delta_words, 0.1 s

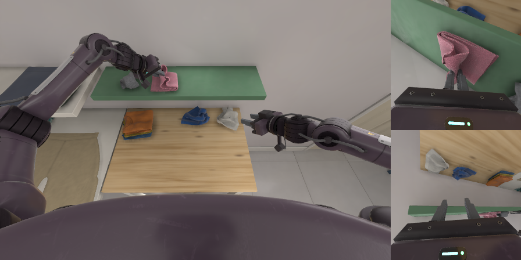R 227 498 364, -38 64 66, -87 0 -50, 42. L -162 434 577, 40 73 56, -86 51 -6, 7. Base. Head 0 58. Camera 836, 0 85 53, 100 0 0

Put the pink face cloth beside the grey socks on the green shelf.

R right 0 L left 6 down 4 tipright 1 close 2 B500500500
